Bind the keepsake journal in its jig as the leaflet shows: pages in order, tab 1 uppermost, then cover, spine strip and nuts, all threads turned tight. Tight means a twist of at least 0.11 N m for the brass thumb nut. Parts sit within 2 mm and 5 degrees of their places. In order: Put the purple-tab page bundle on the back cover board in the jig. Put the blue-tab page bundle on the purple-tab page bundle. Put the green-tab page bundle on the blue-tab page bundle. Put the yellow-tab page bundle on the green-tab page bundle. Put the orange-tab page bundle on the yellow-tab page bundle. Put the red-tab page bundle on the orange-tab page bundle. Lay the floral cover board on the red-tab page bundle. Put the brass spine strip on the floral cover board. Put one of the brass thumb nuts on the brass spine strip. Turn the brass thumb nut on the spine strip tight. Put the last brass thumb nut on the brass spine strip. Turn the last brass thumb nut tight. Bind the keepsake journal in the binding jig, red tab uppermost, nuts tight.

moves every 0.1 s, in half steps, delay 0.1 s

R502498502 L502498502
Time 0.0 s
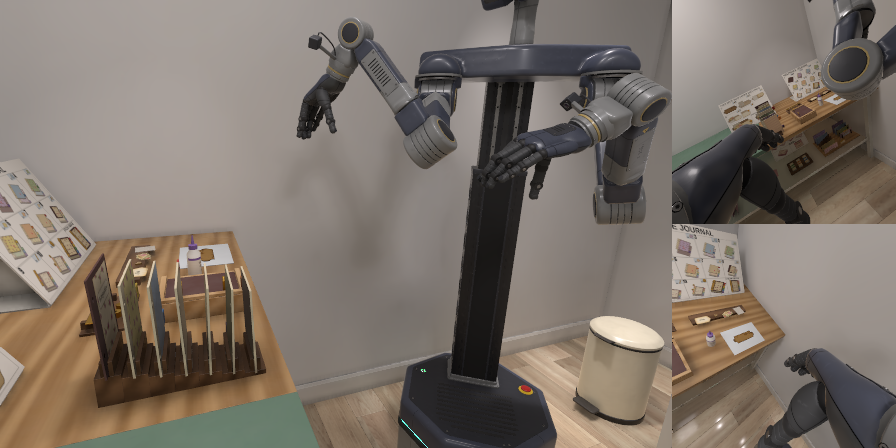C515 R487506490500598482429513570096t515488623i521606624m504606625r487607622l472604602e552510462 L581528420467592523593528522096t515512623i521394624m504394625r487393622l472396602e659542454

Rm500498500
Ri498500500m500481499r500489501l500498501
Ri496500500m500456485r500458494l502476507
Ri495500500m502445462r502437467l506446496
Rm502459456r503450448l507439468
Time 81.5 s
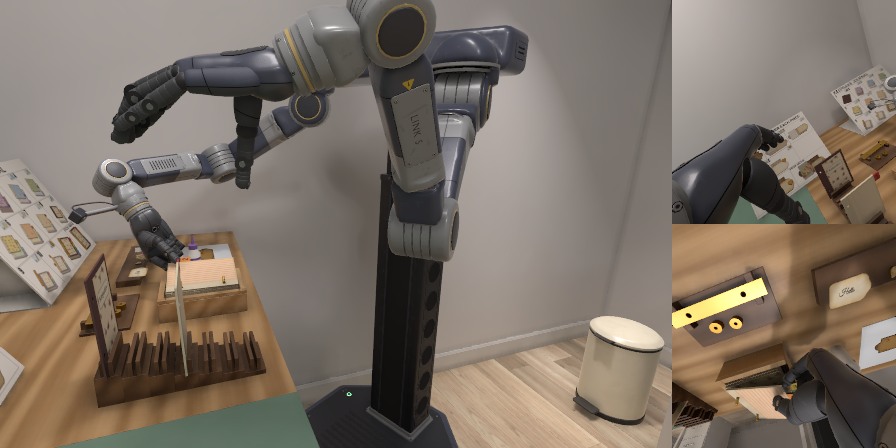C515 R416574435582528451493591540000t516537624i516559625m507545563r490543556l478542551e419530516 L461510347454587517588544516096t515512623i521394624m504394625r487393622l472396602e533537380

R486496510
R484496512
R482496514
R484496512
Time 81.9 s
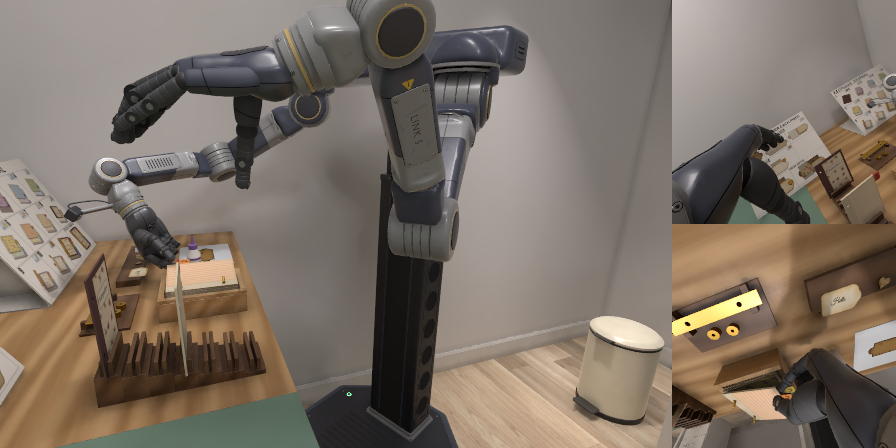C515 R412574437582528451493591540000t516537624i516559625m507545563r490543556l478542551e419529516 L461510347454587517588544516096t515512623i521394624m504394625r487393622l472396602e533537380

R488498510t500498500m500499504r500498504l501498503
R494498506t499497500i499501500r500499503l500499503
R498498504t499497500i499502500m500499508r500498507l501498505
Rr500500504
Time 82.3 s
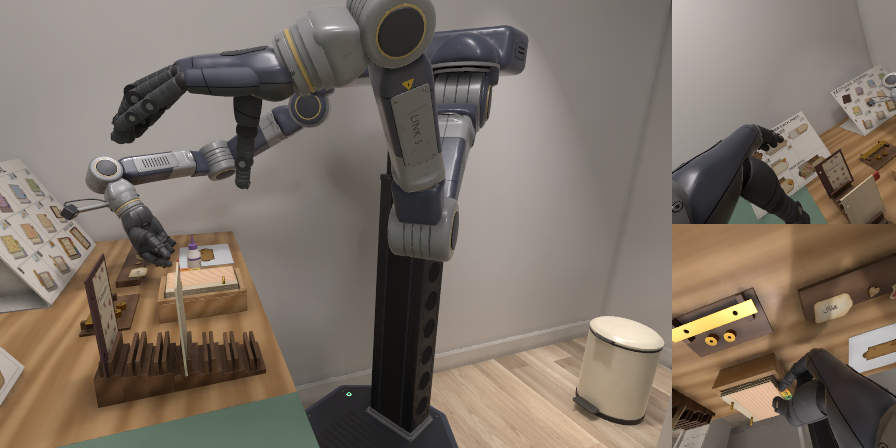C515 R410573439582528451493591540001t516535624i516559625m507544566r490542558l478541553e418528516 L461510347454587517588544516096t515512623i521394624m504394625r487393622l472396602e533537380

Rt500499500r500500504l500499502
Rm499500502r500500502l500500502
R504488500498500506500t500502500i500498500m499500503r500499503l500500503
R504470498494498514500t501510497i501491497m500500501r500499501l501500501e496488520
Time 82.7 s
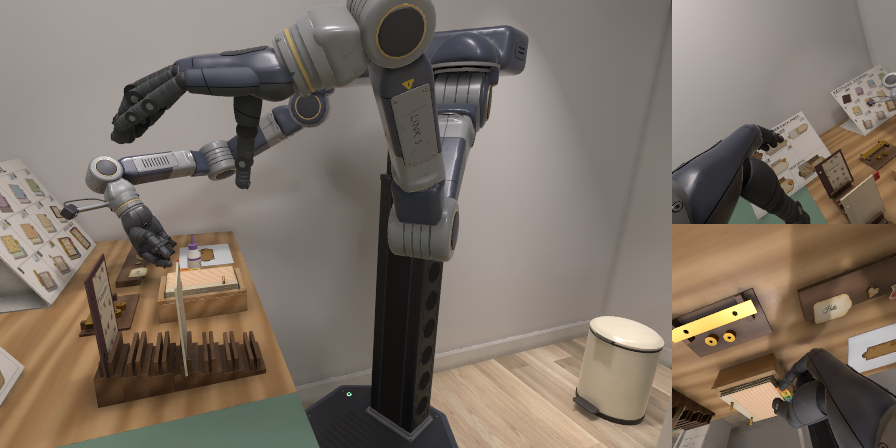C515 R409573439582529451492591540003t515534624i516561625m506543572r490541564l478539557e418528516 L461510347454587517588544516096t515512623i521394624m504394625r487393622l472396602e533537380

R506454496488496522500t500503499i500498499m500500502r500499502l501500502
R508446492480496530500t501509497i502491497m500500499r500500499l501500499
R514448486474494534500t500498501i500502501m500500501r500500501l500500501
R520458478470490536500t501506498i501494498m500500498r500500498l500500499
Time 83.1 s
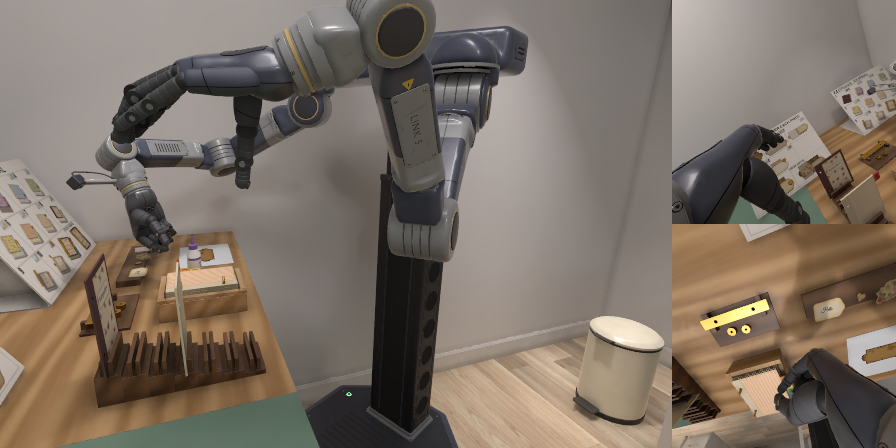C515 R410564437577538449474592529000t516541622i517554623m506543573r490540565l479539558e418526522 L461510347454587517588544516096t515512623i521394624m504394625r487393622l472396602e533537380

R524466472466488538500t501508498i501493498m500500497r500500497l500500497e518514530
R524468470462488538500t499494502i499505502m500500501r500500501l500500501
R526470472462488538500l500500502
R526472472462488538500r500500502l500500502
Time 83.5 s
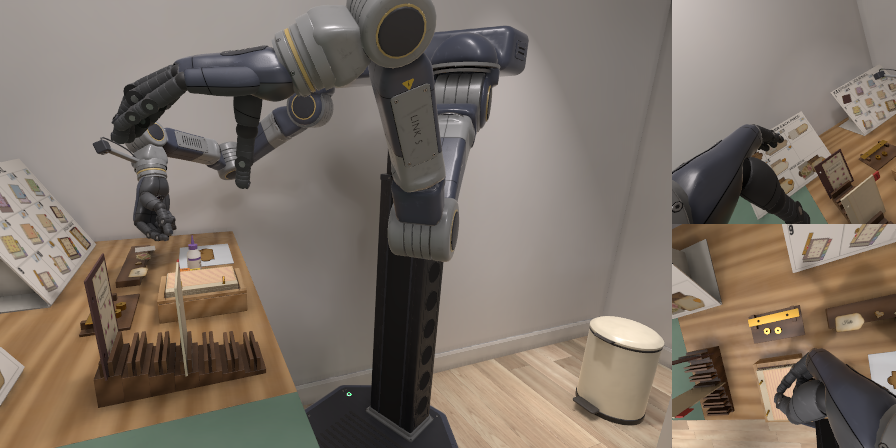C515 R414558432571544445450586505000t516541623i517554624m506543571r490540563l479539557e422529529 L461510347454587517588544516096t515512623i521394624m504394625r487393622l472396602e533537380

R526472470462488538500r500500501l500500501
R526474470462488538500e534534516
R530476466466492540500e534532510
R534480460470498542500e532532498
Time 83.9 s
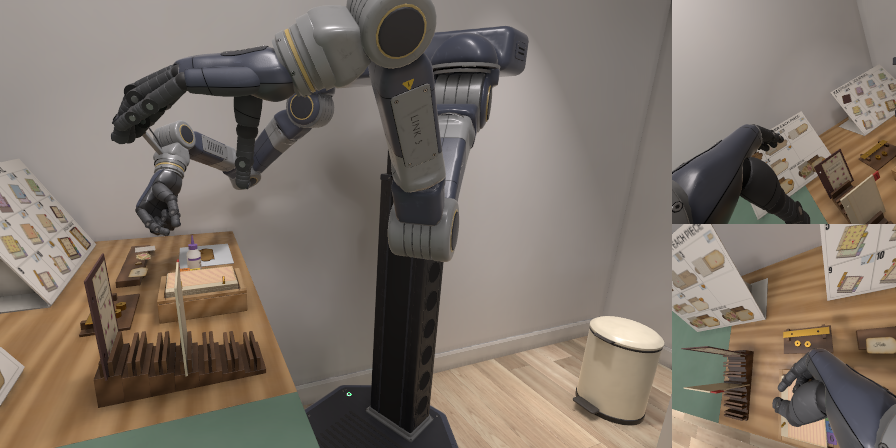C515 R420551424562547437426562474001t515535624i516559625m506543574r490540566l478539560e430537534 L461510347454587517588544516096t515512623i521394624m504394625r487393622l472396602e533537380

R543484450478504542500e524534482
R549490441486512544500
R553494433490518544500
R555496429490522544500
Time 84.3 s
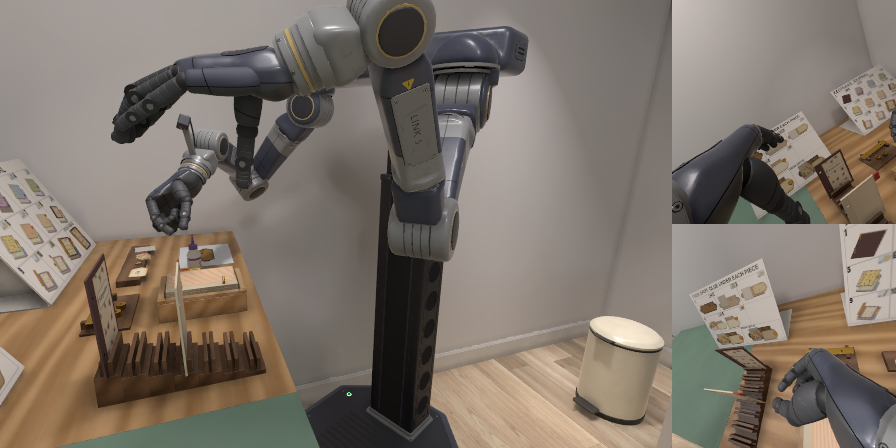C515 R427549413545554429411534469001t515535624i516559625m506543574r490540566l478539560e435544530 L461510347454587517588544516096t515512623i521394624m504394625r487393622l472396602e533537380

R551500433492522538500e525538416
R541508440494516530500e519524428
R527516450496510518500e513514444
R512518464498506508500
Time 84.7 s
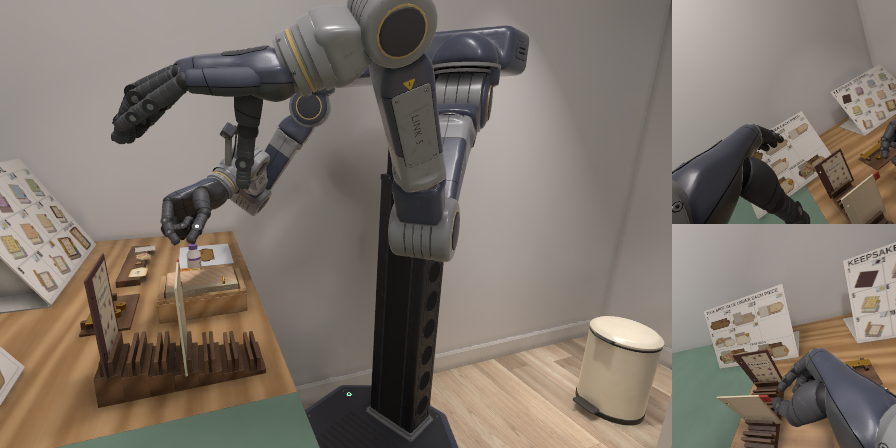C515 R437550397518558421402505482001t515535624i516559625m506543574r490540566l478539560e440552514 L461510346454587517588544516096t515512623i521394624m504394625r487393622l472396602e533537380

R504514480
R502506492
hold
R500500502
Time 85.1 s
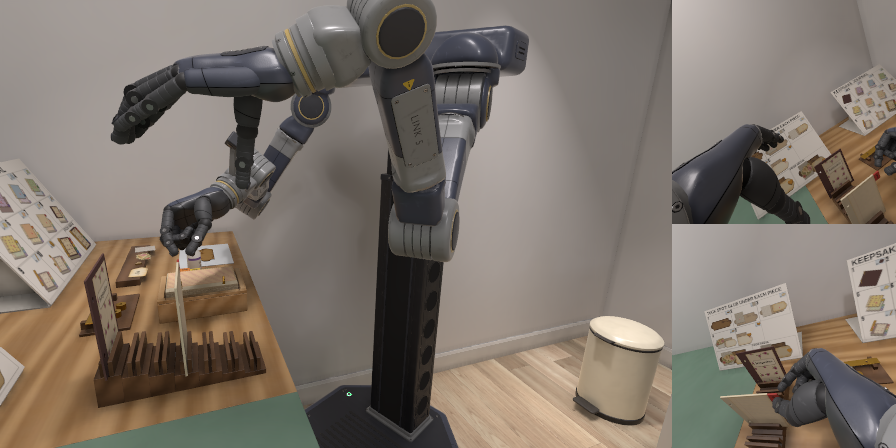C515 R438552392515558420401503484001t515535624i516559625m506543574r490540566l478539560e441553508 L461510347454587517588544516096t515512623i521394624m504394625r487393622l472396602e533537380

hold
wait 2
R502502498
R504506492
R506510486
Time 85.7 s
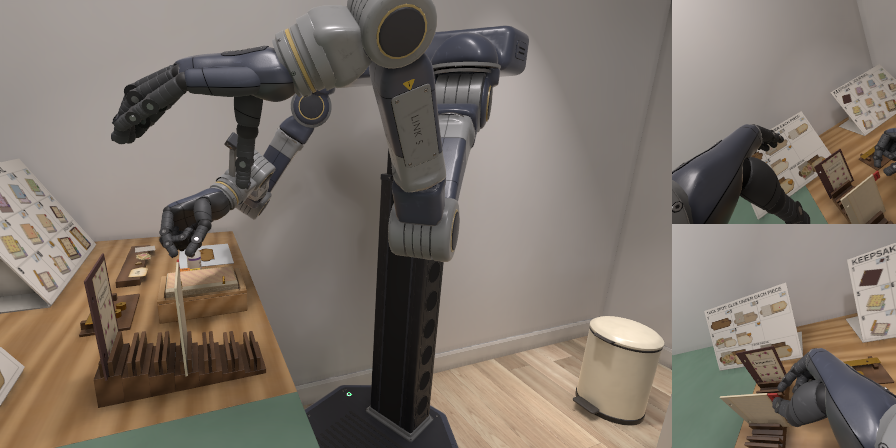C515 R438553392515558420401503484001t515535624i516559625m506543574r490540566l478539560e441553508 L461510347454587517588544516096t515512623i521394624m504394625r487393622l472396602e533537380

R506512484
R504512482
R504514482
R504512482
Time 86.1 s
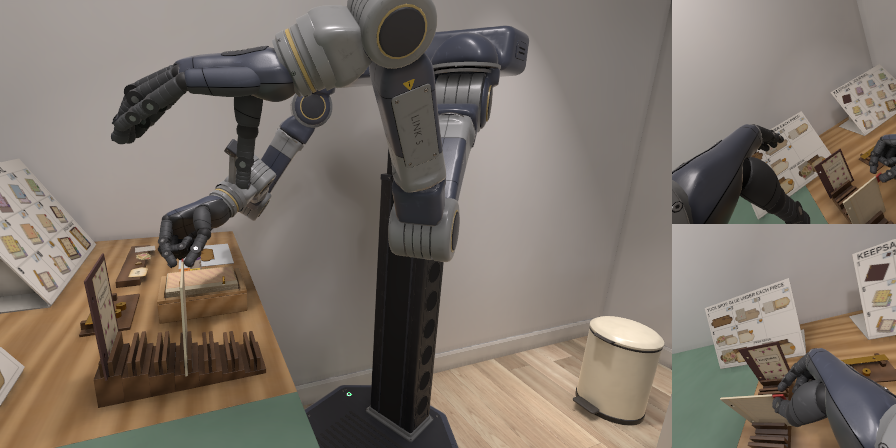C515 R439556388515558420401503483001t515535624i516559625m506543574r490540566l478539560e441553505 L461510346454587517588544516096t515512623i521394624m504394625r487393622l472396602e533537380

R504512484
R504510488
R504508490
hold
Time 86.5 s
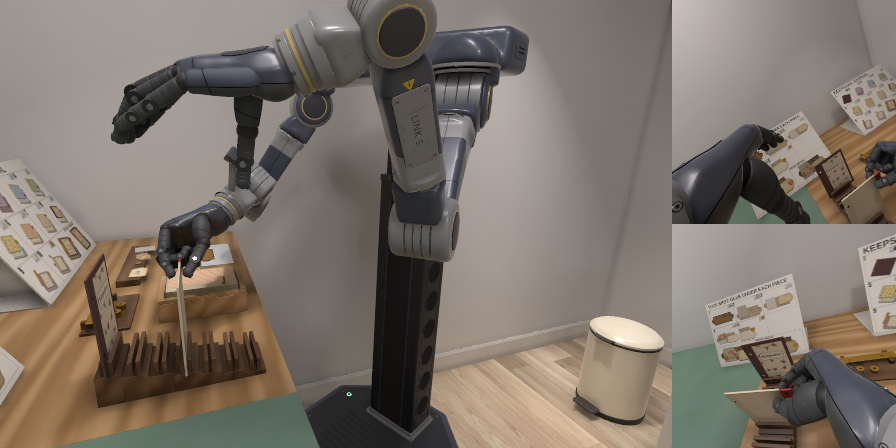C515 R439558384515558420401503483001t515535624i516559625m506543574r490540566l478539560e442553502 L461510346454587517588544516096t515512623i521394624m504394625r487393622l472396602e533537380

R502500500
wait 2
Rt500503500i500498500
Rt500505500i500496500
Rt500505500i500495500
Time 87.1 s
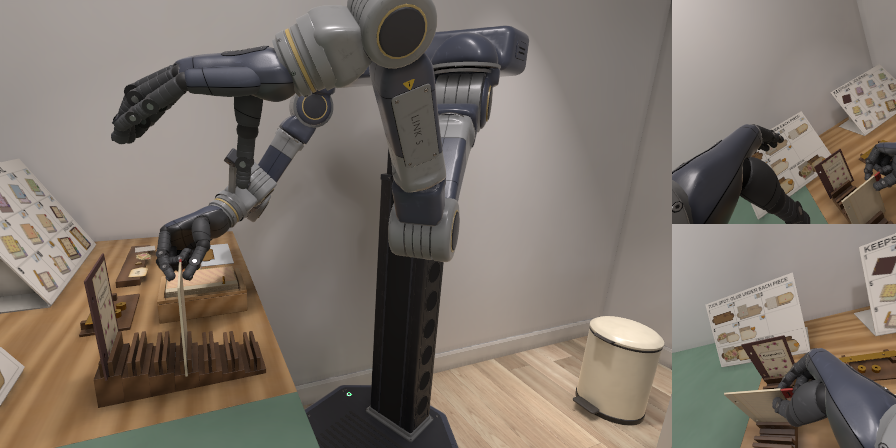C515 R440559383515558420401502484001t515535624i516559625m506543574r490540566l478539560e442553501 L461510347454587517588544516096t515512623i521394624m504394625r487393622l472396602e533537380

Rt500505500i500495500
Rt500505500i501495500
Rt501507497i501493497r500500499l501500499
Rt502515494i503484493m500500497r500500497l501500497
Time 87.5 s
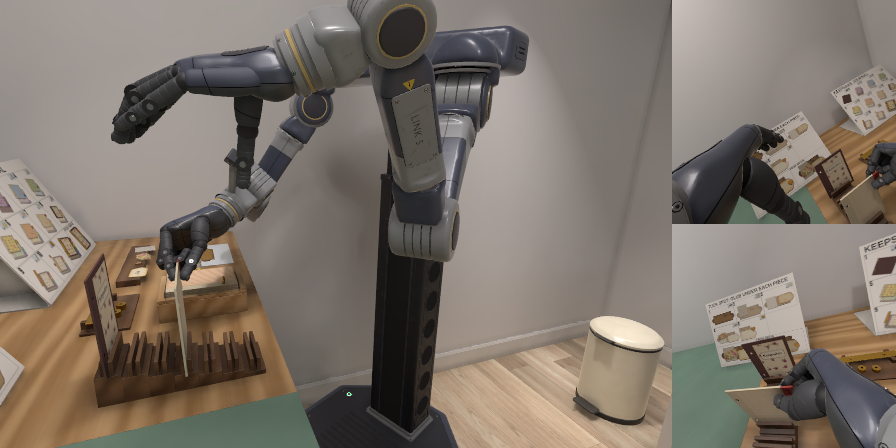C515 R440559383515558420401502484000t515539625i516555626m506543574r490540566l478539560e442553501 L461510347454587517588544516096t515512623i521394624m504394625r487393622l472396602e533537380

Rt503523489i505477488
R500498502i504478489m500500497r500500497l501500497
R500492502500498500500t503523490i504478489m500500497r500500497l501500498
R500486504500496498500m500500497r500500497l500500498e484488500
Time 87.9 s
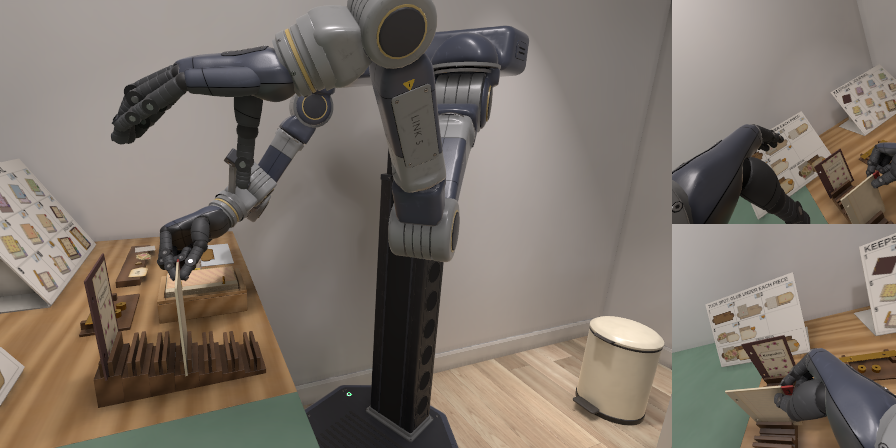C515 R440559383515558420401503484000t515541624i516553625m506543571r490540563l479539557e442553501 L461510346454587517588544516096t515512623i521394624m504394625r487393622l472396602e533537380

R496478508500494496500m500500497r500500497l500500498
R494470512500494496500
R490462524500494496500m500500497r500501497l500501498
R488454536
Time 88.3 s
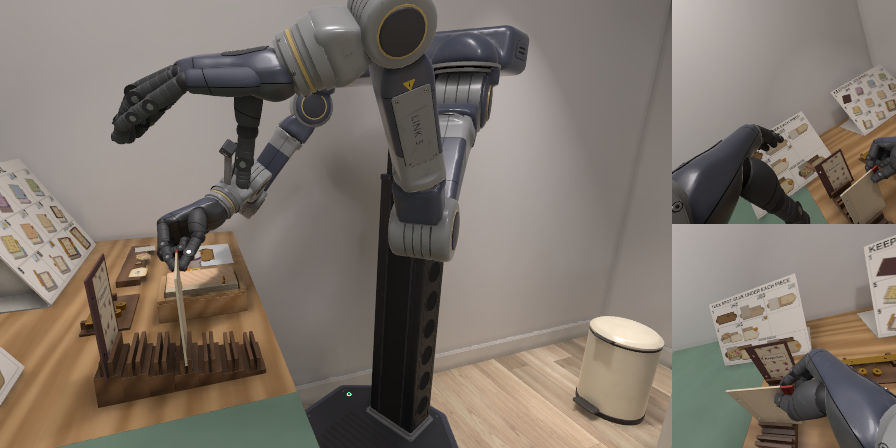C515 R439556384519558421402505480000t515541624i517553625m506543568r490540560l479539554e438551502 L461510346454587517588544516096t515512623i521394624m504394625r487393622l472396602e533537380

R481452554500498498500m500500497l500501498e484488536
R475456568m500501498r499501498e485488550
R471464580502500496500e495492564
R469474588504500494500e505494574
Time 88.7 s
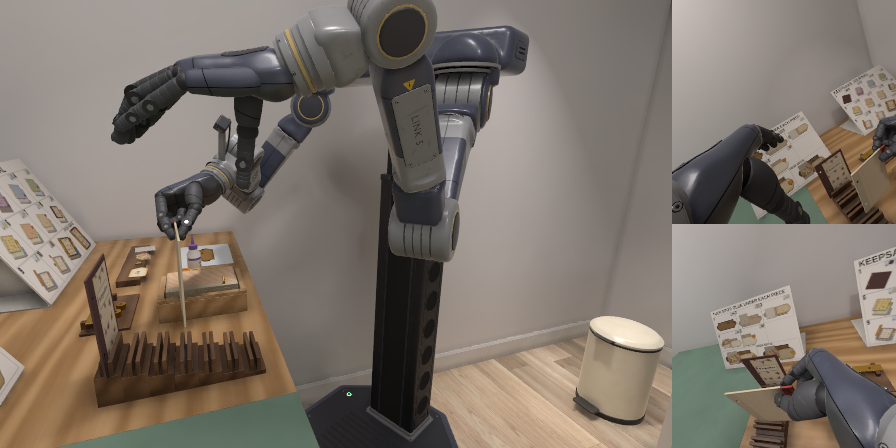C515 R435545395522558421403507478000t515541624i517553625m506544564r490541557l478541552e436549511 L461510346453587517588544516096t515512623i521394624m504394625r487393622l472396602e533537380

R469484582506500490500m500501499r500502499l500501499e505490568
R471492570508500484500e501486556
R475498552510502478500e490482534
R482504536514502472500e480478514
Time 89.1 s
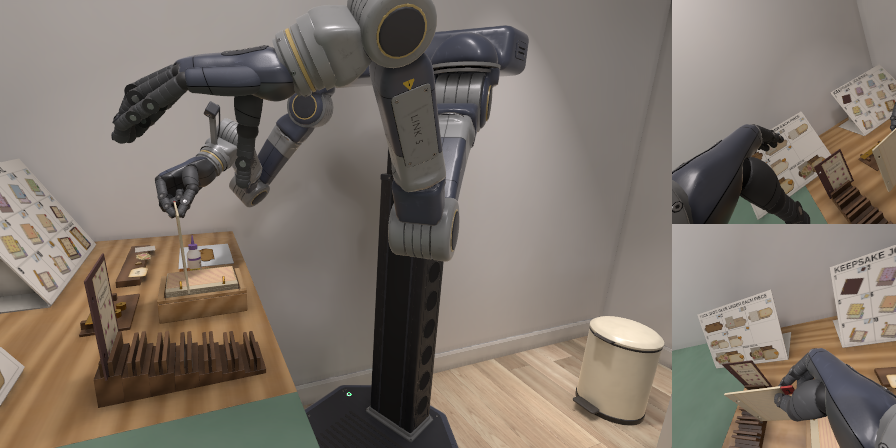C515 R428541413526559424403515479000t515541624i517553625m506545563r490543556l478542551e437547525 L461510347453587517588544516096t515512623i521394624m504394625r487393622l472396602e533537380

R484506528516502470500e474476502
R486506524516502468500e474476500
R486508524516504468500e476478498
R486508524516504468500t504523490e478478496
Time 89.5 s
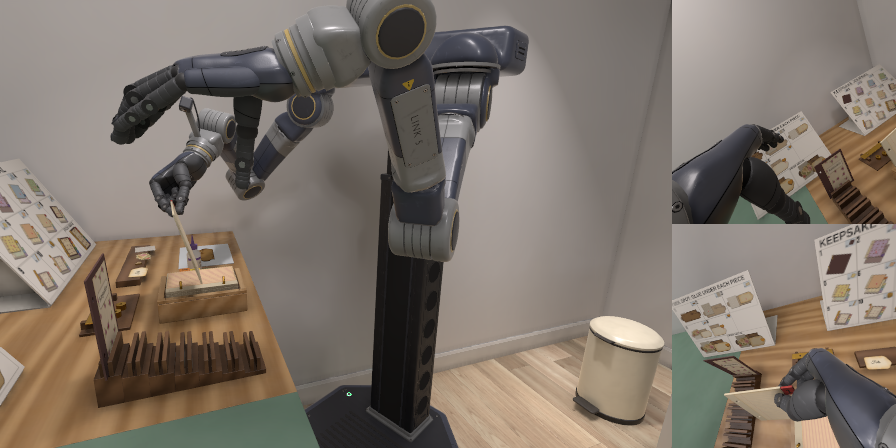C515 R425543420538560430409538484000t515541624i517553625m506545563r490543556l478542551e433543527 L461510347454587517588544516096t515512623i521394624m504394625r487393622l472396602e533537380

R486508524516502468500e480480496
R486508522516502468500e480482496
R486508522516502468500e482482494
R486510522516504468500e484484494
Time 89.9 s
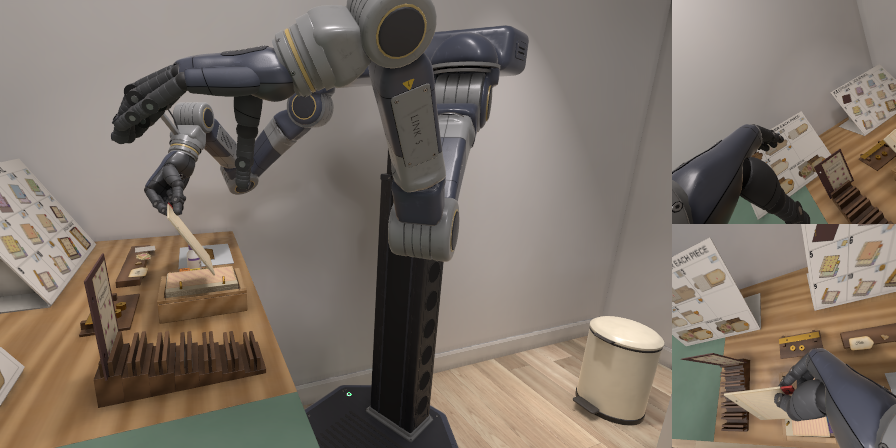C515 R422545425551557436421561492000t515541624i517553625m506545563r490543556l478542551e429539527 L461510347454587517588544516096t515512623i521394624m504394625r487393622l472396602e533537380

R488516522516504468500
R490522520516502468500
R492530516514502468500
R492536512514502468500
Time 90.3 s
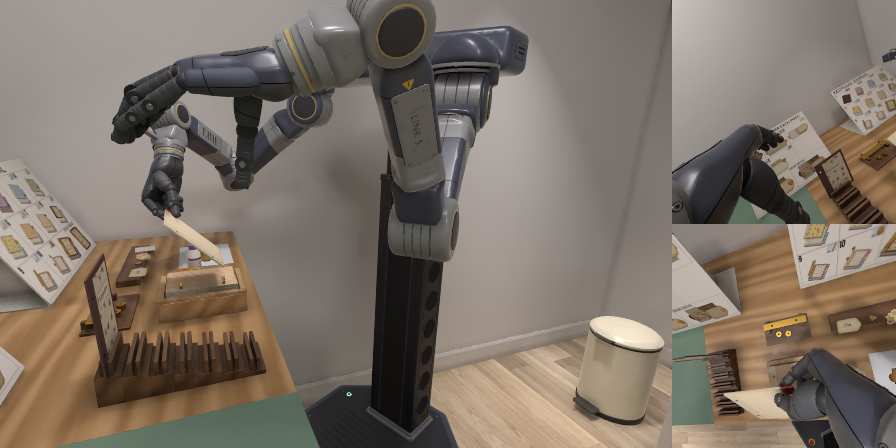C515 R419548429563551441439579503000t515541624i518553625m506545563r490543556l478542551e426536526 L461510347454587517588544516096t515512623i521394624m504394625r487393622l472396602e533537380

R492540512516502468500
R492542512516504470500t505523490
R494544512516504470500
R494544512516502468500e490494482
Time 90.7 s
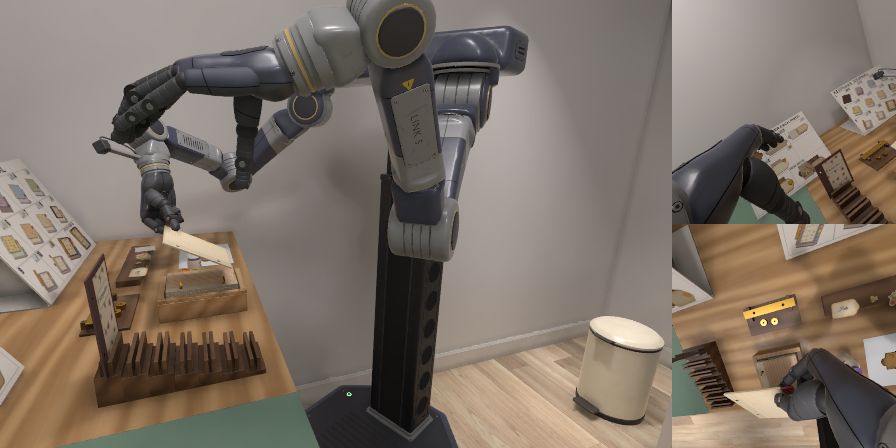C515 R418555432572542445457589512000t515541624i518553625m506545563r490543556l478542551e426537523 L461510347454587517588544516096t515512623i521394624m504394625r487393622l472396602e533537380

R494542510516502468500
R494540512516504470500
R496534510514502474500
R498526508510502480500
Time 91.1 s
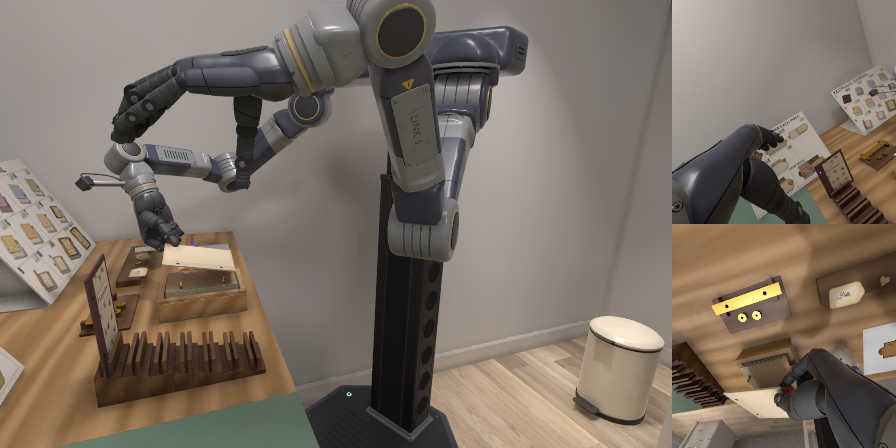C515 R416564434579530447480595524000t515541624i518553625m506545563r490543556l478542551e424536519 L461510347454587517588544516096t515512623i521394624m504394625r487393622l472396602e533537380

R498516506506502488500
hold
R502502502502500500500
hold
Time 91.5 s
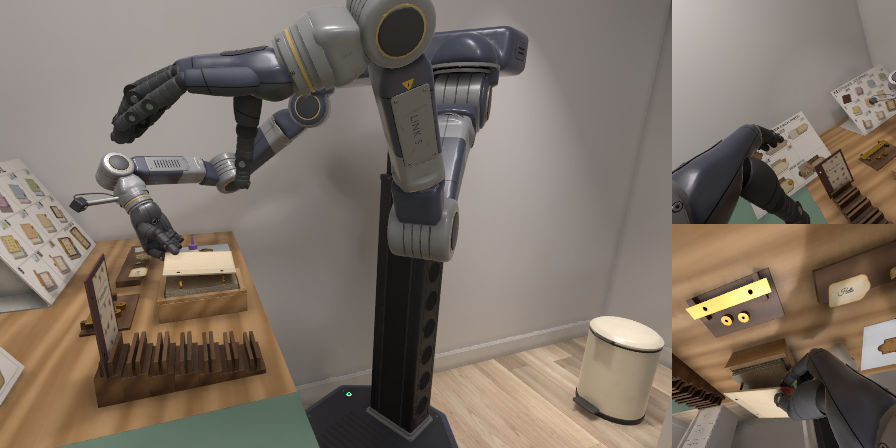C515 R416569436582523448493595531000t515541624i518553625m506545563r490543556l478542551e424536516 L461510347454587517588544516096t515512623i521394624m504394625r487393622l472396602e533537380

hold
R502498500
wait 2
R502502502502500496500
R504506502506500492500t506523490
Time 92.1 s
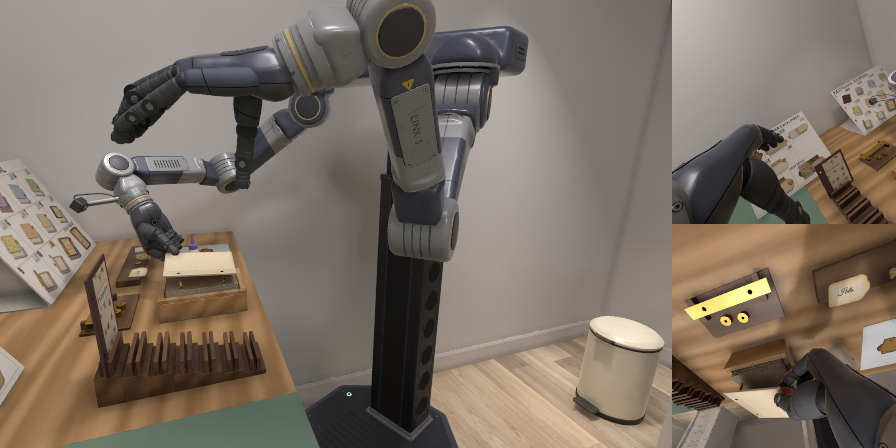C515 R416570436582523448493595532000t515541624i518553625m506545563r490543556l478542551e424536516 L461510347454587517588544516096t515512623i521394624m504394625r487393622l472396602e533537380

R504506500508500492500
R504506500506500494500
hold
R502500502502500498500
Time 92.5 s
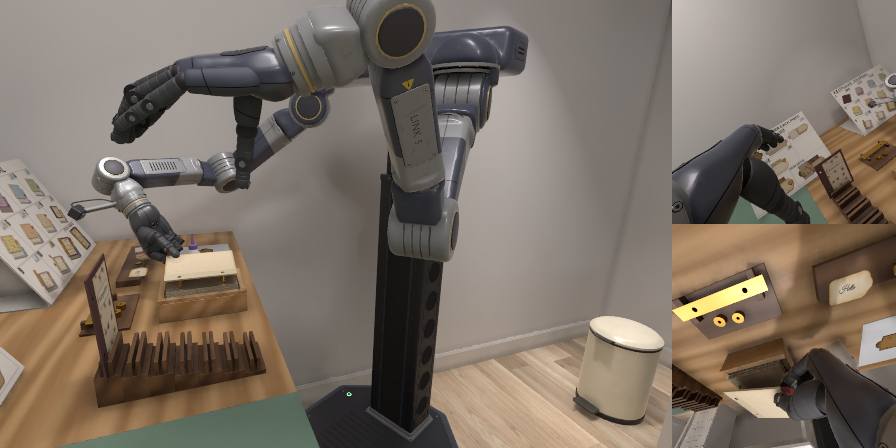C515 R416571436583521449498593536000t516541624i518553625m506545563r490543556l478542551e423536514 L461510347454587517588544516096t515512623i521394624m504394625r487393622l472396602e533537380

hold
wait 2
R502500500
R502502500500498502500
R502504502
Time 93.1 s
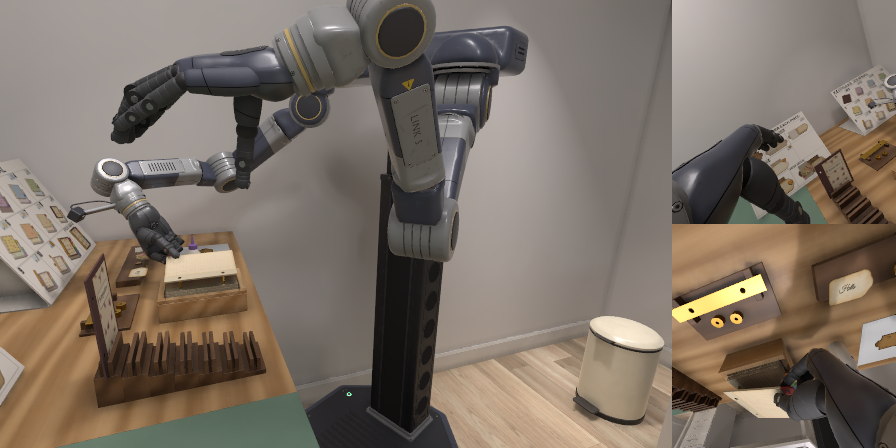C515 R416571436584521449499593537000t516541624i518553625m506545563r490543556l478542551e423536513 L461510347454587517588544516096t515512623i521394624m504394625r487393622l472396602e533537380

R502506502
R502508502
R502506500
R502504500502500502500
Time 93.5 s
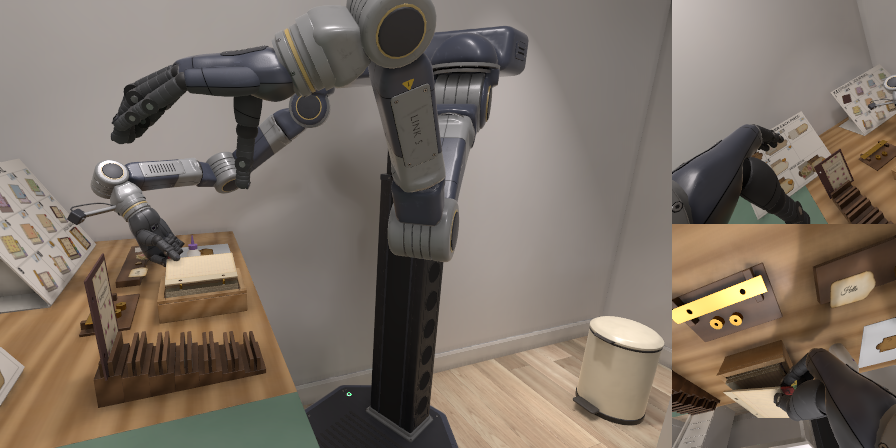C515 R416573436584522450498593537000t516541624i518553625m506545563r490543556l478542551e423536513 L461510347454587517588544516096t515512623i521394624m504394625r487393622l472396602e533537380

R502502500504500504500
R502500498508500504500
R504498498510500504500
R504496500510500504500
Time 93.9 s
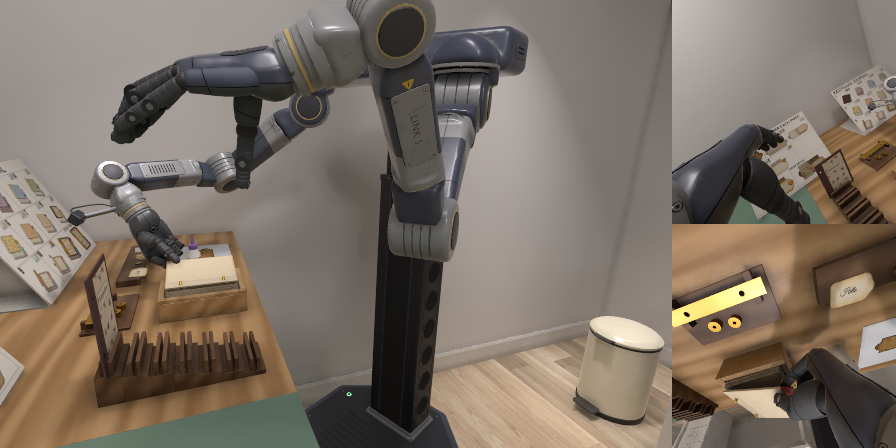C515 R416574435583525451496592540000t516541624i518553625m506545563r490543556l478542551e423535512 L461510347454587517588544516096t515512623i521394624m504394625r487393622l472396602e533537380

hold
R502498500504500500500
hold
hold
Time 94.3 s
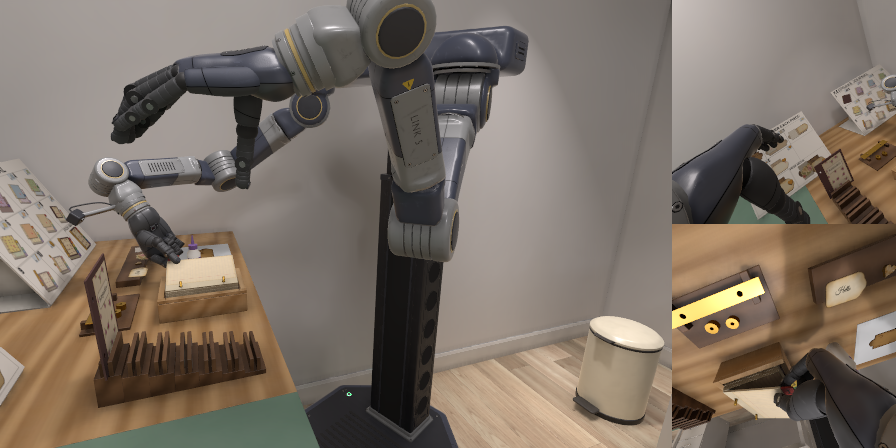C515 R416574435583529452494589545000t516541624i518553625m506545563r490543556l478542551e422534511 L461510347454587517588544516096t515512623i521394624m504394625r487393622l472396602e533537380

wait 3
Rt503512496i501488496
Rt499500500i500499500
Rt500499500i500501500
Rt500498500i500503500
Rt501497499i500504499
Rt501495500i500505500m500500502r500499502l500499501
